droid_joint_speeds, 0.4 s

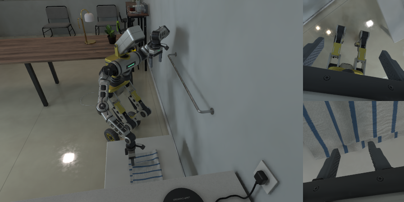R joints 48 48 -66 51 -114 59 -42, 503 -470 513, 13 -12 -99, 71 -68 17, 56. L joints 141 18 -100 89 -42 98 -109, 340 34 1047, 0 0 -100, 0 -100 0, 110. Torso joints 222. Camera 1075 -1017 1658, -47 64 -61, 80 59 0

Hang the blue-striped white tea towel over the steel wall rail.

[-0.02, -0.33, 0.00, -0.56, 0.04, -0.21, -0.23, 0.49, 0.00, 0.00, 0.00, 0.00, 0.00, 0.00, 0.00, 0.00, 0.000]
